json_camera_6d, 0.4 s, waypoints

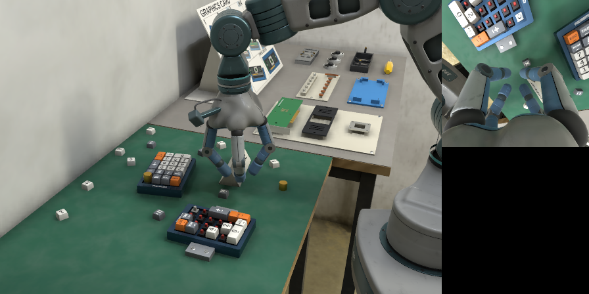R 36 40 929, 7 91 42, 2 -42 91, 31, tips 0 -25 157, 25 0 157, 0 25 157, -25 0 157. Base. Camera 530, 1 -89 -46
{"arm": {"position": [0.036, 0.040, 0.929], "rotation": [-0.997, 0.058, 0.051, 0.021, -0.421, 0.907], "gripper": 0.031, "thumb": [0.000, -0.025, 0.157], "index": [0.025, 0.000, 0.157], "middle": [0.000, 0.025, 0.157], "ring": [-0.025, 0.000, 0.157]}, "base": [0.000, 0.000, 0.000]}

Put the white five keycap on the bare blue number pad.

{"arm": {"position": [0.117, -0.003, 1.045], "rotation": [-0.932, 0.161, -0.324, -0.362, -0.430, 0.827], "gripper": 0.031, "thumb": [0.000, -0.025, 0.157], "index": [0.026, 0.000, 0.157], "middle": [0.000, 0.026, 0.157], "ring": [-0.025, 0.000, 0.157]}, "base": [0.000, 0.000, 0.000]}
